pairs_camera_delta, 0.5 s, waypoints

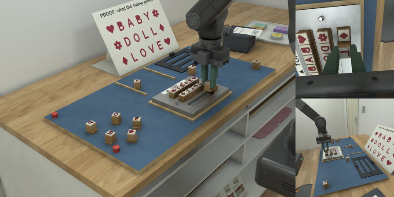R 192 -50 1173, 5 88 48, 74 29 -60, 19. Camera 604, -4 -87 -48

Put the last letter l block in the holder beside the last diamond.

position x=+2 y=+17 z=+11 rotation rx=+0.0 ry=-0.2 rz=+0.4 grip=-19
